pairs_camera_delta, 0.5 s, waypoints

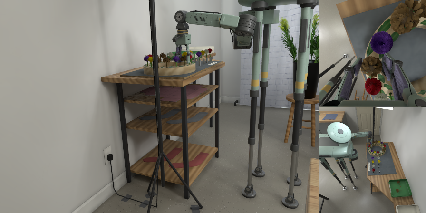R 143 -279 1603, 6 96 28, -72 -15 68, 56. Base. Camera 1130, -6 -96 -28

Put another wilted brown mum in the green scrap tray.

position x=+0 y=+0 z=+0 grip=-26
